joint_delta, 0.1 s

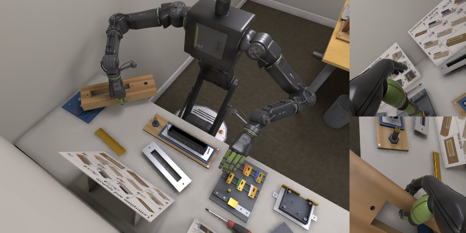R joints 67 59 -72 99 80 -76 -12, 460 -295 88, -24 -31 -92, 60 70 -39, 39, tips 15 22 124, 24 76 125, 6 76 125, -10 42 56, -22 42 51. L joints 1 61 -5 121 27 -42 38, 513 339 152, 50 -3 -86, -86 8 -50, 96, tips 15 12 123, 21 -106 124, 4 -106 125, -13 -107 122, -28 -104 102. Torso joints 467. Base. Camera 947 337 1007, -48 -29 -83, -55 83 3

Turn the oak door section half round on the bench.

R505494501502520478422485t503537485i498477494m499478493r500500501l501499501 L498500501500500501500500t500500500 B500500500
